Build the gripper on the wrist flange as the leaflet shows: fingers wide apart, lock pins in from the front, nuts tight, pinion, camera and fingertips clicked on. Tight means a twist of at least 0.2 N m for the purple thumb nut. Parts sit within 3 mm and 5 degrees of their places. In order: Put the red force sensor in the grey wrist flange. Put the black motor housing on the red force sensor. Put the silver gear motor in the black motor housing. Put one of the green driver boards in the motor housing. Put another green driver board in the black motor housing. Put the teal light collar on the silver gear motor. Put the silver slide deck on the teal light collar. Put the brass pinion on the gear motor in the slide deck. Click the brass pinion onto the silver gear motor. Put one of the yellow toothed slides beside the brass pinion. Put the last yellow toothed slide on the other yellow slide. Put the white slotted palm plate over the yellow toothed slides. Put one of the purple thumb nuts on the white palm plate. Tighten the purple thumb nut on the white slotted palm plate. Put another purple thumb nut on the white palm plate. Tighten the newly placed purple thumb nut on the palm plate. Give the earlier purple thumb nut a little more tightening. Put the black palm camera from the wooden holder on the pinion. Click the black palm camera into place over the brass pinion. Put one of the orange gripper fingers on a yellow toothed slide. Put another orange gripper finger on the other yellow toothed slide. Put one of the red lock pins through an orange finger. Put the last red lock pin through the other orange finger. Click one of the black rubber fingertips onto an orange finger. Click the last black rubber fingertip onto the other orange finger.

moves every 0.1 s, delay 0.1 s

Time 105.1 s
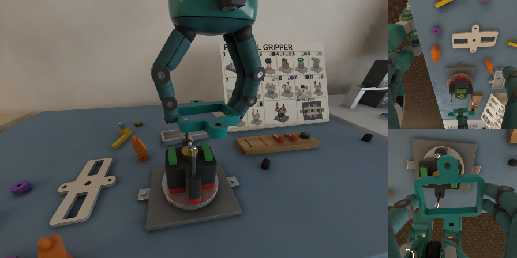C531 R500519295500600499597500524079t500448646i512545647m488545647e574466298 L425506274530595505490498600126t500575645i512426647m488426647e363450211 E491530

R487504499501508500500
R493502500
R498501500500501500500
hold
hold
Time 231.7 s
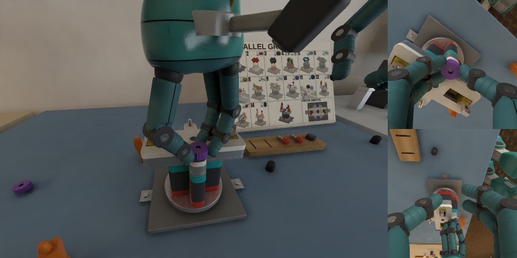C531 R554511299469595494523501403024t500479645i512520647m488520647e634457260 L503530287501600500414501449014t500516645i512485646m488484646e428473283 E491530

L499500501500534501500
L500500501500519500500
L500500500500507500500
hold
hold
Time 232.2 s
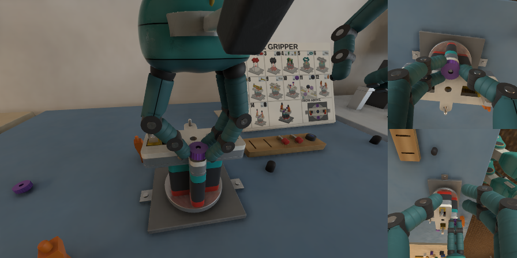C531 R554511299469595494523501403024t500479645i512520647m488520647e634457260 L503530287501600500402501479014t500516645i512485646m488484646e428473283 E491530

Lt500489496i500509497m500509497
Lt500496499i500503499m500503499
Lt500501500i500499500m500499500
Lt500502500i500498500m500498500
Lt500503500i500497500m500497500
Lt500504500i500496500m500496500
Lt500505500i500494500m500495500
Lt500503500i500496500
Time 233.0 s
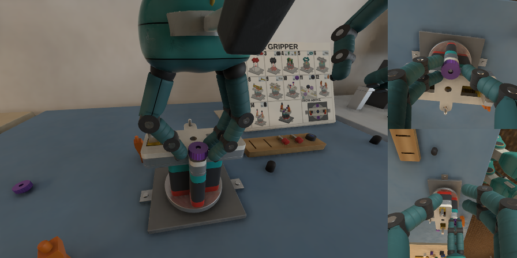C531 R554511299469595494523501403024t500479645i512520647m488520647e634457260 L503530287501600500402501479025t500522645i512479647m488479646e428473283 E491530

Lt500502500
hold
hold
L500496500
L500491500
L500485500
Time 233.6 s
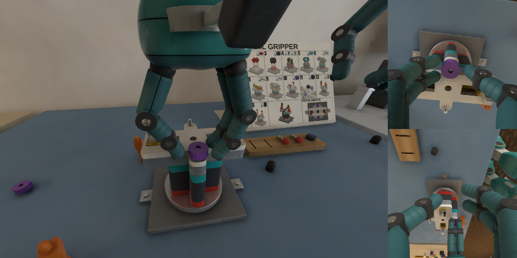C531 R554511299469595494523501403024t500479645i512520647m488520647e634457260 L503529287501600500402501479029t500524645i512477647m488477646e428472283 E491530

L500481500500499500500
L500487501500493500500
L500496501500483500500
L500500500500468500500
L500500500500454500500
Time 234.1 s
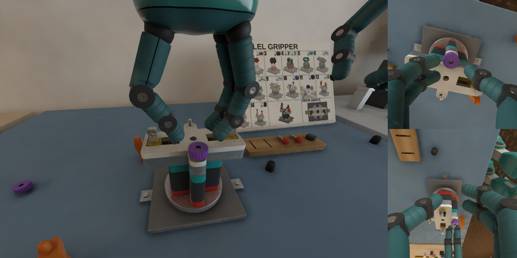C531 R554511299469595494523501403024t500479645i512520647m488520647e634457260 L503523287501600500411501454029t500524645i512477647m488477646e428468283 E491530

L500500500500448500500
L500500500500447499500
L500500500500447499500
L500500500500447500500
L500500500500447500500
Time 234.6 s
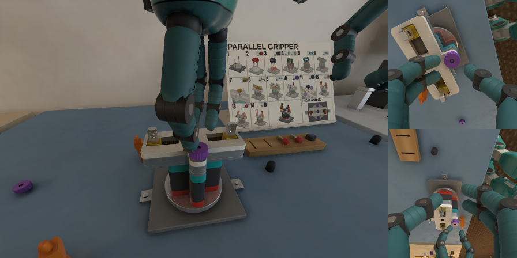C531 R554511299469595494523501403024t500479645i512520647m488520647e634457260 L503523287501600500490500400029t500524645i512477647m488477646e428468283 E491530

L500500500500447500500
L499500500500446499500
L500500500500448499500
L500500500499456500500
L500500500499466500500
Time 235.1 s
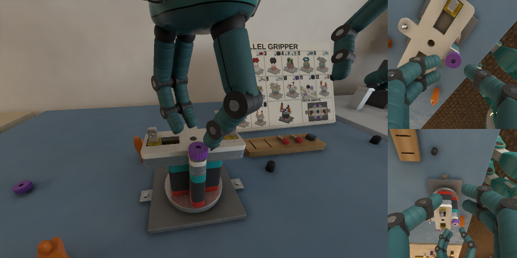C531 R554511299469595494523501403024t500479645i512520647m488520647e634457260 L503523287501600500575499434029t500524645i512477647m488477646e428468283 E491530

L500500500500480500500
hold
hold
hold
L491494501500503500500t500506500i500494500m500494500
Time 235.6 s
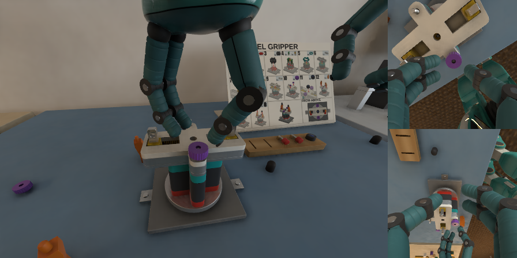C531 R554511299469595494523501403024t500479645i512520647m488520647e634457260 L503523287501600500586499448029t500524645i512477647m488477646e428468283 E491530

L480488502500506500500
L467486504500509500500
L458489505500511500500
L453493506500512500500
L452496506500512500500
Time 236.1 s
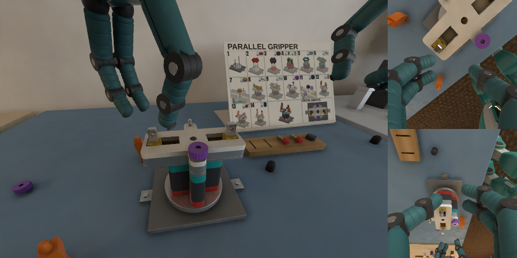C531 R554511299469595494523501403024t500479645i512520647m488520647e634457260 L485518289501600500575499434041t500530645i512471647m488471646e411465277 E491530

L452498506500512501500
L452499506500512501500
L452500506500512501500
L452500506500512500500
L453501506499512500500e470495470
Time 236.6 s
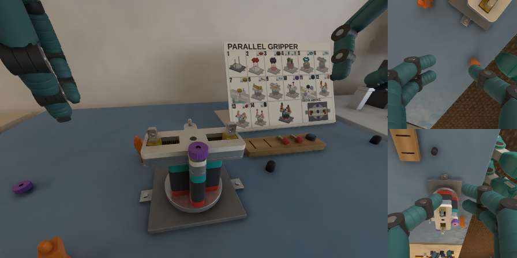C531 R554511299469595494523501403024t500479645i512520647m488520647e634457260 L458517292501600501559500419041t500530645i512471647m488471646e390465262 E491530

L452502506499512501500
L453505506500512501500
L454510506500512500500
L457518506500512500500
L462526505501512501500
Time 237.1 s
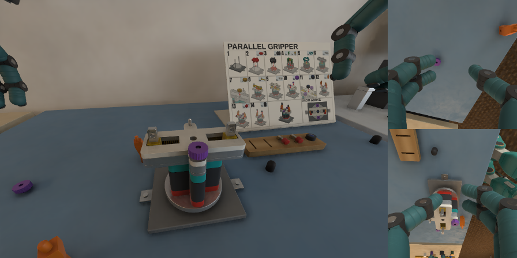C531 R554511299469595494523501403024t500479645i512520647m488520647e634457260 L433522296501600500539499408041t500530645i512471647m488471646e377465246 E491530

L470534504501512501500
L476539503500511501500
L483540502500511500500
L489537501500510500500
L493530501500507500500
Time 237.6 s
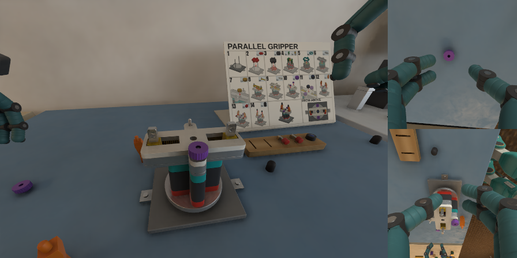C531 R554511299469595494523501403024t500479645i512520647m488520647e634457260 L421542297501600500519500402041t500530645i512471647m488471646e374473240 E491530

L495521501500505500500
L498511500
hold
hold
hold
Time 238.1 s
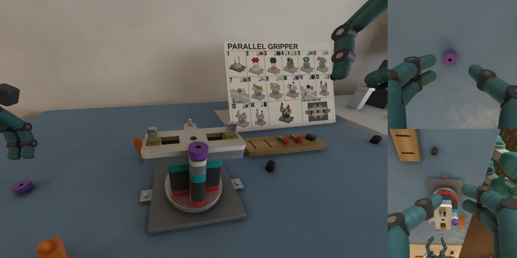C531 R554511299469595494523501403024t500479645i512520647m488520647e634457260 L420548297501600500514500401041t500530645i512471647m488471646e374476240 E491530

L498507500
L496515500
L495521500
L495522501501500501500
L497520500
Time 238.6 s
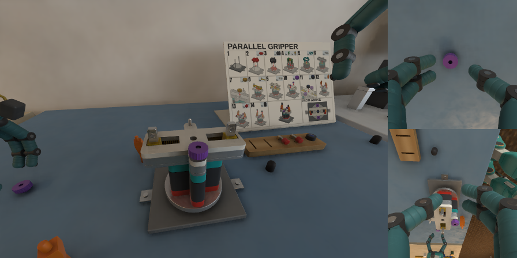C531 R554511299469595494523501403024t500479645i512520647m488520647e634457260 L418556298500600500514500401041t500530645i512471647m488471646e374479240 E491530

L499517500
L500513500e502503502
L500509500
hold
hold
